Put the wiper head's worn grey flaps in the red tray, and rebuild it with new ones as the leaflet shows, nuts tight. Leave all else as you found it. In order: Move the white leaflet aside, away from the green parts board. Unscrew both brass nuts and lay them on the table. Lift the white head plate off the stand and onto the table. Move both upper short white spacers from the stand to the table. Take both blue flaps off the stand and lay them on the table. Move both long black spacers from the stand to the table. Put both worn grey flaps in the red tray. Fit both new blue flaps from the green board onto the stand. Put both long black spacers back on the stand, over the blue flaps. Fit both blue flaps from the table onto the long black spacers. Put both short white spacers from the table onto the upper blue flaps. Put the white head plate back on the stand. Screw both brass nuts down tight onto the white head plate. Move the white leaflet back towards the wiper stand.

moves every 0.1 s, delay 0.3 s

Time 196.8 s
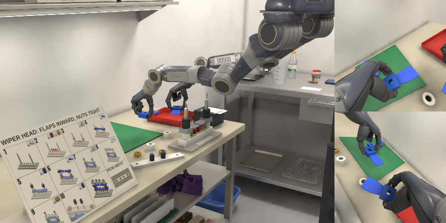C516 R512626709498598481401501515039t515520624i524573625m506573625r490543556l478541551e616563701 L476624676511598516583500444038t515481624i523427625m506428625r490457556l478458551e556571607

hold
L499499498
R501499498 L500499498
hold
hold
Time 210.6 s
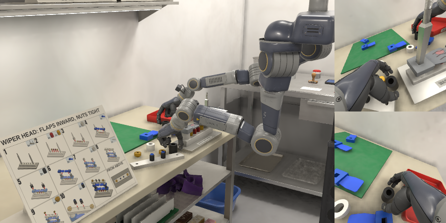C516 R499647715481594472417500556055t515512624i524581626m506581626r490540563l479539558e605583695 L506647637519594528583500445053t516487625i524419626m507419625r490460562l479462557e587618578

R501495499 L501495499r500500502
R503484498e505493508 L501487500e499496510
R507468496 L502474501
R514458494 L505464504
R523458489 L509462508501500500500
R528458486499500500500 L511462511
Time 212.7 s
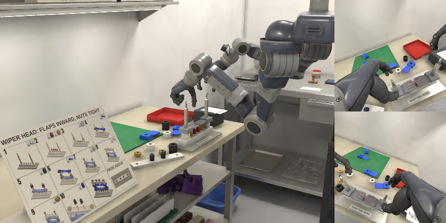C516 R546600693479593470417500556055t515512624i524581626m506581626r490541566l479539559e651580711 L520607653520593531583500444054t516488625i524419626m507419625r490460566l478461560e586609598

R501536498e507514489 L501529498
R500535498e505514488 L500527498
R500532499e504513489 L500524498
R501526499 L500520499
R501517499 L500513499
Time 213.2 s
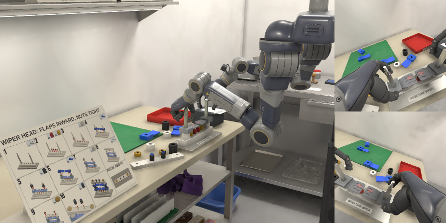C516 R546622693479593469417500555055t515512624i524581626m506581626r490541566l479539559e655591704 L520624653520593531583500444054t516488625i524419626m507419625r490460566l478461560e590614588

hold
R500500499 L501500499
hold
hold
Rt500505500i500495500m500494500 Lt499495500i500505500m500505500
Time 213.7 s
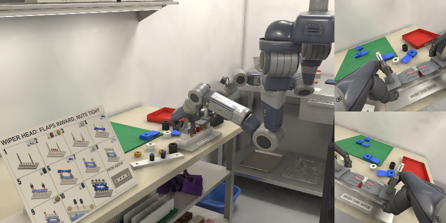C516 R546634693480593469417500555055t515512624i524581626m506581626r490541566l479539559e657595699 L520634653520593531583500444054t516488625i524419626m507419625r490460566l478461560e591616583

hold
Rt500505500i500495500m500494500 Li500505500m500505500
Rt500504500i500494500m500494500 Lt500496500i500506500m500505500
Rt500504500i500494500m500494500 Lt500496500i500506500m500505500
Rt500504500i500494500m500499500 Lt500496500i500506500m500505500
Ri499498499m500498498 Li499502499m500501499
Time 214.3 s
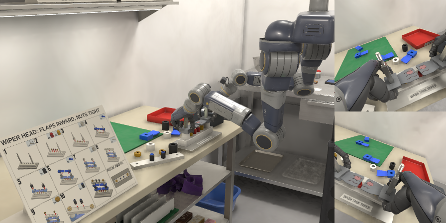C516 R546634693479593469417500555045t515516624i524577626m506576626r490541566l479539559e657595699 L520634653520593531583500444045t515483625i524423626m507423625r490460566l478462560e591616583

Rt501509499i499496499m500495498r500500498l500500499 L501500498t501491498i499504499m500503499r500500498l501499498
Rt501514497i499494498m500492497r500500497l501500497 Lt501486497i499506498m500505498r500500497
Rt501514497i499493498 Lt501486497i499508498l501499497
R501493498t501515497i499491498m500491498r500500497 L500489498t501486497i499509498m499508498r500500497l501500497
R501482499r500500497l500500498 L500470499i499509499r500500497
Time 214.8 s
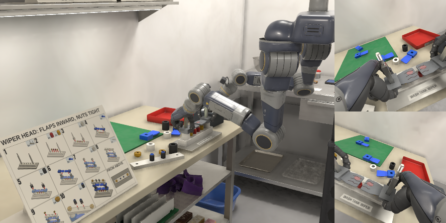C516 R546634693479593469417500555041t515518625i524574626m506573625r490541565l479539559e657595699 L520634653520593531583500444040t515481625i524426625m507426625r490460566l479461559e591616583

R501473499l500500498 L500456499l500500498
R501471498r500500497l500500498e495487511 L501453498r500500497l500500498
R501471498l500501498e495486512 L501454498
R501471498r499501497l500501498e494487511 L500454498r500499497l500499498
R501472498e494487510 L499454499
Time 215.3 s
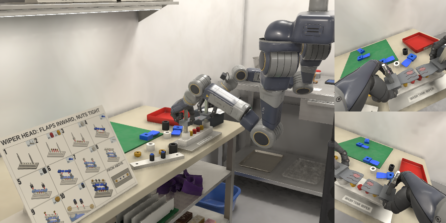C516 R546627693479593469417500555039t515519624i524573625m506573625r491540561l479539555e656593701 L520623654520593531583501445038t515480624i524427625m506427625r490460561l479461555e589614588

R501471498l500501498 L498455501
R501471498 L490465510m500506499r500499498l500499498
R501471498r500501499 L478483524500500499500e483475525
R500471499 L472499535e485479519
R500472499 L475511539m500506498r499499499e488485512
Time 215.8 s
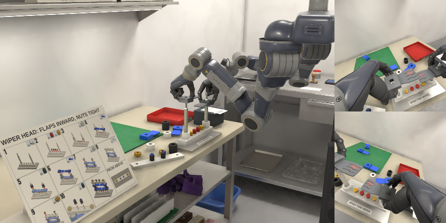C516 R546612693479593469417500555039t515520624i524573625m506573625r490541557l478540552e654586707 L519598654520593531583501445038t515481624i524427626m506427625r490459558l479460553e583604605

R501474501500499500500i500492499r500501499l500501499 L486521539501499501500
R501476506500497500500 L501528537
R502481514500495500500 L515532534
R503488523500492500500 L525533531501499500500
R503493528500491500500e505492503 L532532528
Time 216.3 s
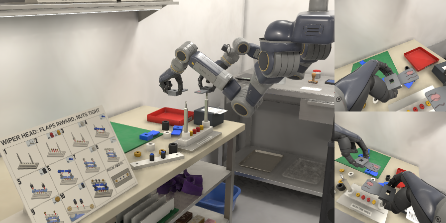C516 R546597693480593469416500555038t515519624i524573625m506572626r490542556l478541551e650579712 L507598672521593531583499445038t515481624i524427626m506427625r490458556l478459551e576594614

R503494529500490501500e503492503 L535531525
R502495521500492501500 L527522518500499501500
R501497508 L513510507
hold
hold
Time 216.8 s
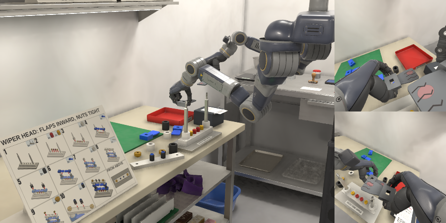C516 R547591704484593467410500544038t515519624i524572625m506572626r490543556l478542551e652573714 L518614688521593531584500445038t515481624i524427626m506427625r490458556l478459551e584599610

hold
R501500499
hold
B506498500
B516495500
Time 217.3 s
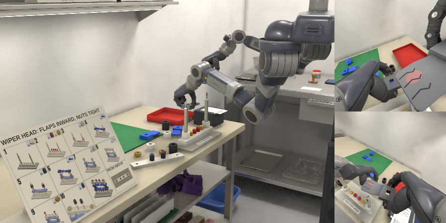C516 R547590708485593466408500539038t515519624i524572625m506572626r490543556l478542551e652573714 L523619692520593531584500446038t515481624i524427626m506427625r490458556l478459551e586600609

B528491500
L497502503500500499500 B537488500
L497502503 B543486500
Lt500486497r500499500 B547485500
B548485500
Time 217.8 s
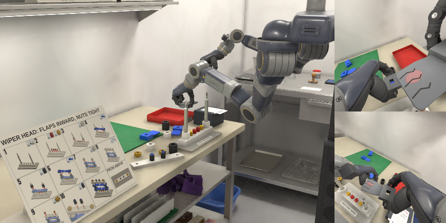C516 R544590713485593466408499539038t515519624i524572625m506572626r490543556l478542551e647573719 L520618696519593532584501446038t515481624i524427626m506427625r490458556l478459551e582600615

B545485499
B540487499
B532489500
B523493500
B512496500
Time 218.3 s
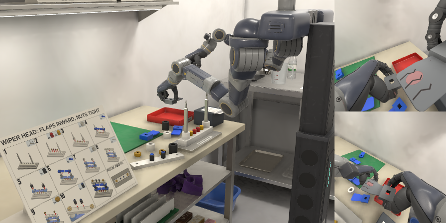C516 R527591735485593465408500539038t515519624i524572625m506572626r490543556l478542551e632573740 L503619719520593532584500446038t514481624i524427626m506427625r490457556l478459551e566600635

hold
hold
hold
hold
hold
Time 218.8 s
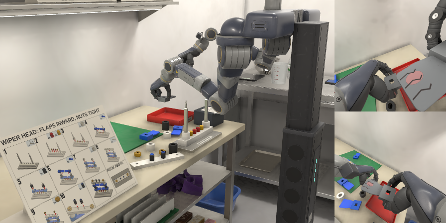C516 R520591744485593466408500539038t515519624i524572625m506572626r490543556l478542551e625573749 L496619728520593531584500446038t514481624i524427626m506427625r490457556l478459551e559600644

hold
Lt502486498
hold
hold
R501496498 L501496498
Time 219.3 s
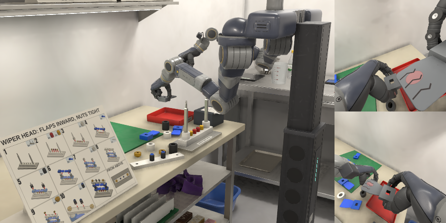C516 R520591744485593466408500539038t515519624i524572625m506572626r490543556l478542551e625573749 L496619728520593532584500446038t514481624i524427626m506427625r490457556l478459551e559600644

R500481500 L500482500
R500466503500499500500 L500466502
R502470513500494500500 L500459505
R503486523500489500500 L501459509
R503513520500491500500e496504499 L503461519
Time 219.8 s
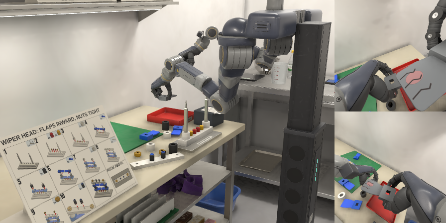C516 R520587744485593466408499539038t515519624i524572625m506572626r490543556l478542551e624572749 L496615727520593532584500446038t514481624i524427626m506427625r490457556l478459551e559599645

R502535510500495500500e502516495 L504468527500499500500
R501541502e504522492 L504489531
R501538499e503520492 L504511531
R500537498 L503527525501499501500
R500537499 L502537518
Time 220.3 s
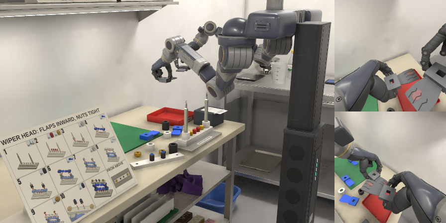C516 R521587753490593464404500527038t515519624i524572625m506572626r490543556l478542551e622570750 L497595737520593532584500446038t514481624i524427626m506427625r490457556l478459551e555586655

R501537499 L502542512
R501537499 L502543507
R501536499e501514492 L501539504
R500536499 L501535502
R500536498 L501534500
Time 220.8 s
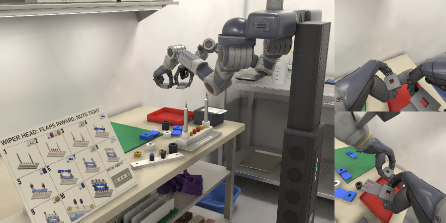C516 R521609753490593464404500527038t515519624i524572625m506572626r490543556l478542551e624582745 L499610750519593532585500447038t514481624i524427626m506427625r490457556l478459551e553585656

R500536498 L501534499
R501536498 L500534498
R501534498e497510492 L500530498
R500521498t502514498r500501500 L501518498
L501505498
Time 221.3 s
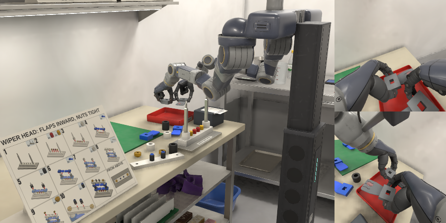C516 R521629753490593464404500527038t515519624i524572625m506572626r490543556l478542551e625591739 L499630752519593532585500447038t514481624i524427626m506427625r490457556l478459551e551589653

R501499499
hold
hold
hold
R499511501 L499511502
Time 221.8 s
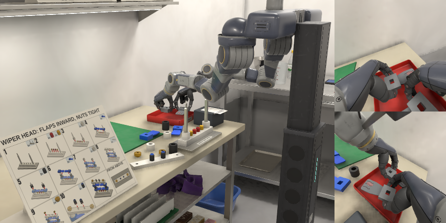C516 R521639753490593464404500527039t516519625i524572625m506572625r490543556l478542550e624594736 L499639752519593532585501447038t514481624i524427626m506427625r490457556l478459551e550590652

R497522504501500499500 L498523504500499500500
R498524502 L498524502
R500519500 L499518499t503486497
R500509499 L501509497
R501501498 L501501497
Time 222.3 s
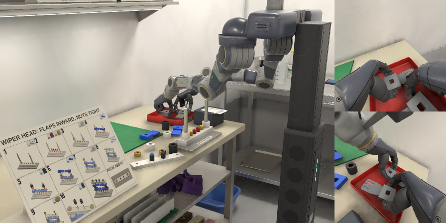C516 R521646755491593464404500527039t516519625i524572625m506572625r490543556l478542550e622595736 L498646754519593532585500448038t514481624i524427626m506427625r490457556l478459551e547588653

Rt501516497m499493499
hold
Rt501512498i499495499m500495499 L501499498t501489499i500506499m500505499
Rt500504499i500498499m500498499 Lt500496500i500502500m500502500
Rt500499500i500501500m500501500 Lt500501500i500499500m500499500
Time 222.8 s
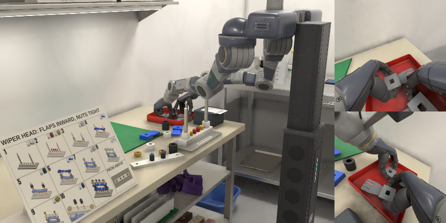C516 R521650755490593465404500527039t516519625i524572625m506572626r490543556l478542550e621597734 L498650754519593532586501448038t515481624i524427626m506427625r490457556l478459551e544587653

R500499498t500498500i500502500m500502500 L500498498t500502500i500498500m500498500
Rt500497500i500504500m500504500 Lt500503500i500496500m500496500
Rt500497500i500504500m500505500 Lt500503500i500496500m500496500
Rt500495500i500506500m500507500r500498503l500498504 Lt500505500i500493500m500494500r500501502l500500503
Rt500498500r500499503l500499503 Lt500503500i500495500r500502506l500501503
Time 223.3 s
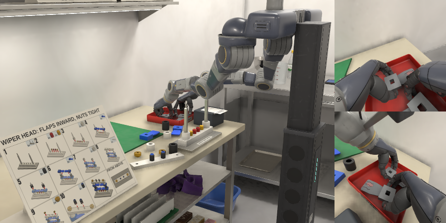C516 R521650755490593465404500527043t516516625i524574625m506573626r490543556l478542550e621597734 L498650754519593532586501448043t515483624i524425626m506425625r490457556l478459551e544587653

Rr500498507l501498506 Lr500501504l501502506
Rt500501500r500499503l501499502 Lr500501503l500501504
Rl501498503 Lr500500502l500500503
Rr500500502l501499503 Ll500500502
R500498499 L501498498r500500502
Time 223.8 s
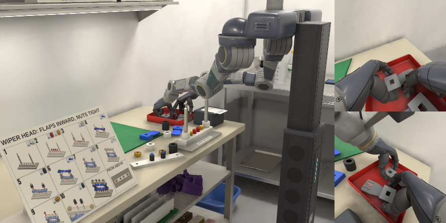C516 R521650755490593465404500527053t516512625i524580625m506580626r490541561l478540555e621597734 L498650754519593532586501448054t515488624i524419626m506419625r490459561l478460555e544587653

R500496499 L501496498r500500502
R501493499r500500502l500500501 L501491498r500500502l501500501
R501485498 L501476497r500500502l501500501
R500478498e502492507 L500460497
R500475498r500499501e502490509 L496455495e510495505
R501477498e501491507 L490456492r500501501
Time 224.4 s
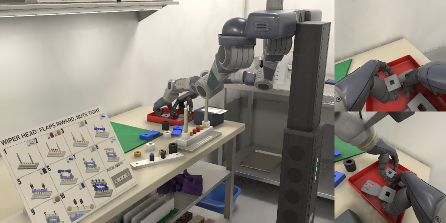C516 R521648755491593465404500527053t515513625i524580625m506580626r490541564l479539559e621597734 L498648754519593532586501448054t515488624i524419626m506419625r490459564l478460558e545587653

R500486499 L480462486
R500495499 L470468480
L462476476500501499500
L459482474
L458485472
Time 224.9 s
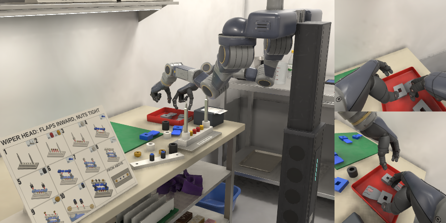C516 R521638755490593465404500527053t515513625i524580625m506580626r490540566l479538559e623593737 L494626751519593532586501448054t515488624i524419626m506419625r490460566l479461559e549587654

L459486470
L460488468
L461489467
L462492464500501500500
L464494462
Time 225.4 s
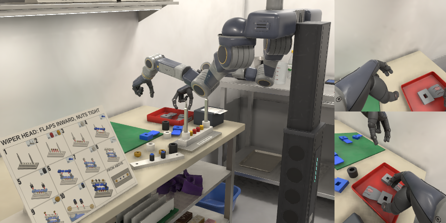C516 R521638755491593465404500527053t515513625i524580625m506580626r490540566l479538559e623593737 L471616737520593532585500447054t515488624i524419626m506419625r490460566l479461559e539585653

L466496460e481496493
L468498459
L470501458
L471503455
L474505454
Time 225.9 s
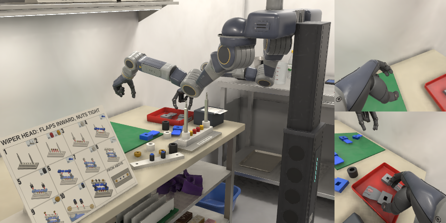C516 R521638755491593465404500527053t515513625i524580625m506580626r490540566l479538559e623593737 L450613717520593532585500447054t515488624i524419626m506419625r490460566l479461559e528583649

L476506454500501500500
L479509453
L481511452
L483512451
L485513452e487503484
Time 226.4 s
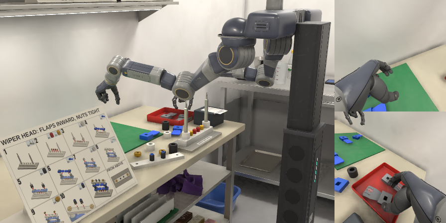C516 R521638755490593465404500527053t515513625i524580625m506580626r490540566l479538559e623593737 L436614696520593532584500446054t515488624i524419626m506419625r490460566l479461559e518585641

L486518454e487502484
L488522458
L491527468
L494532480500501500500
L497536489
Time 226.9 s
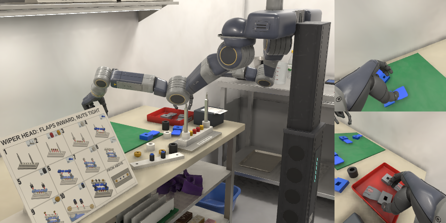C516 R521638755490593465404500527053t515513625i524580625m506580626r490540566l479538559e623593737 L425623668520593532584500446054t515488624i524419626m506419625r490460566l479461559e511588632

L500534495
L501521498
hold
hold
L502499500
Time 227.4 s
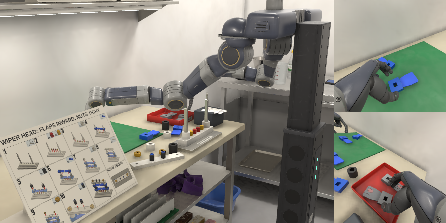C516 R521638754491593465404500527053t515513625i524580625m506580626r490540566l479538559e623593737 L422641658521593532583500445054t515488624i524419626m506419625r490460566l479461559e508591624

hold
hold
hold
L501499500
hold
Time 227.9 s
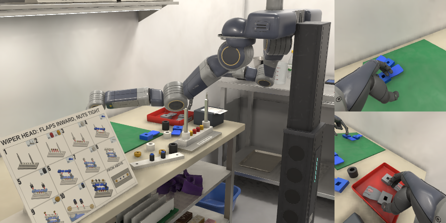C516 R521638755491593465404500527053t515513625i524580625m506580626r490540566l479538559e623593737 L422642658521593531584500445054t515488624i524419626m506419625r490460566l479461559e509591624

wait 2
L484491499500493500500
L468486498500487500500
L470496498500488501500
L481509498500492501500
L492509498500496500500
hold
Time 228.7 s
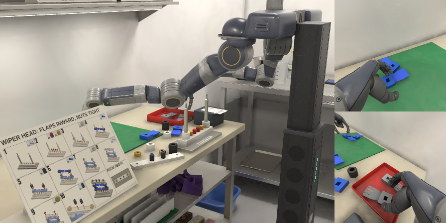C516 R521638755490593465404500527053t515513625i524580625m506580626r490540566l479538559e623593737 L415639658518593533589500453054t515488624i524419626m506419625r490460566l479461559e505587622

L501499499
hold
hold
L502506499
L502513499500500501500
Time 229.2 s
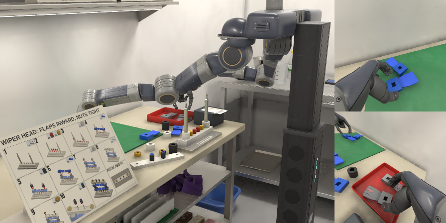C516 R521638754491593465404500527053t515513625i524580625m506580626r490540566l479538559e623593737 L409642658515593535592500460054t515488624i524419626m506419625r490460566l479461559e501583619

L502515498
L502513499
L501507499
hold
hold
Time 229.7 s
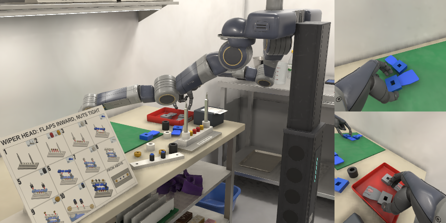C516 R521638754491593465404500527053t515513625i524580625m506580626r490540566l479538559e623593737 L409647658515593534592500460054t515488624i524419626m506419625r490460566l479461559e500584618

Lm500499501
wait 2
Ri500501500m500501500 Lt500495500i500505500m500505500
hold
Lt500495500i500505500
Lt500496500i500506500m499506500
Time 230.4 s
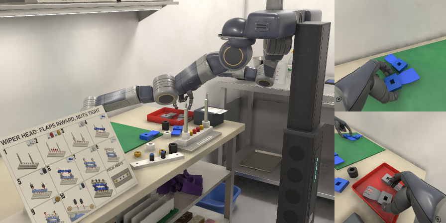C516 R521638754491593465404500527053t515513625i524580625m506580626r490540566l479538559e623593737 L409649658514593534592501460053t515488624i524419626m507420625r490460566l479461559e499583616

Lt500501500i500506500
Li500507500m499505500
Li500501500m500506500
hold
Lm500506500
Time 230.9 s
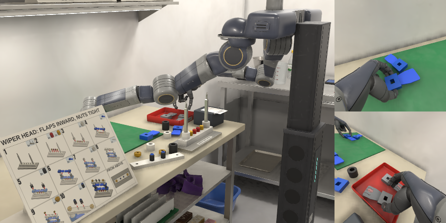C516 R521638755491593465404500527054t515513625i524581625m506581626r490540566l479538559e623593737 L409649658514593535592501460043t515484625i524427626m506424626r490460566l479461559e499583616

Lm500506499
Lm500507499
Lt500496500i499503499m500503499
Lt500490499i499506499m499504499r500500499l500500499
Lt501484498i499508499m499506498r500500497l500500497
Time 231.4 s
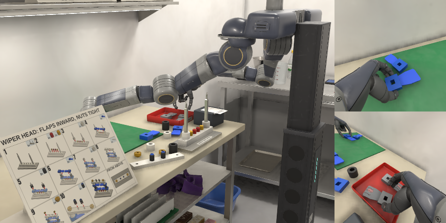C516 R521638754491593465404500527054t515513625i524581625m506581626r490540566l479538559e623593737 L409649658514593535592501460043t515486625i524427626m507428626r490460566l479461559e499583616

R500497503500504500500 L503494499t501484497i499508498m499508497
R498493509500512500500 L503483499t501484497i499509498m499509497r500500497
R497490513500518500500 L502473498t501489498i500507498m500507498r500500497l501499498
R498490513500519501500 L504470497i500506499l501499498
R499491513500519501500 L507471494500502500500m500506499r500500497l501499498
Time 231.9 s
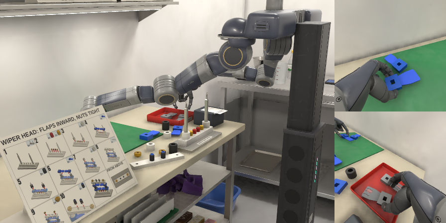C516 R520637756489593465405501532054t515513625i524581625m506581626r490540566l479538559e623593737 L409648657515593534592500460038t515483624i523430625m506429625r490460563l478460557e500584617

R498491512500519500500e500497502 L509471492500504500500t501486498r500499497l500500498
R497491511500519500500 L509471490500504500500t501485498i499507499m499507498l500500498
R497491511500519500500 L510472489500504499500t501484497i499508498m500508497r500499497l500500498e500496506
R497491512500519500500 L510472489500505499500l500499498
R496489515501519500500 L510471490500505500500m500508498r500499498
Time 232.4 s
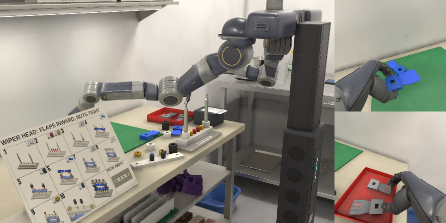C516 R518632764477593471423500563054t515513625i524581625m506581626r490540566l479538559e625593737 L412632655515593534590501457039t515484624i524430625m506430626r490460559l479459554e504586623

R496488516501519500500 L511471489500505500500
R496488517500518500500 L511472489500504499500
R496488517500519500500 L510472489500504499500t501484498r499498499
R496489516500519500500e483492506 L510472489500504500500
R496489515501519500500 L511472489500504500500
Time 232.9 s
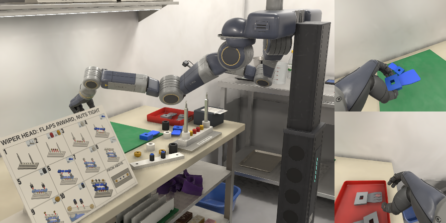C516 R515627772468593482450500587054t515513625i524581625m506581626r490540566l479538559e622593738 L418617649518593532586501450038t515484624i524431625m507430626r490459556l478459551e505585625

R496488516501519500500 L511472489500504500500
R495487517500519500500 L511472489500504499500
R495488517500519500500 L511472489500504499500
R496489515500518500500 L510472489500504500500
R497491512500518500500e477487503 L510472489501504500500
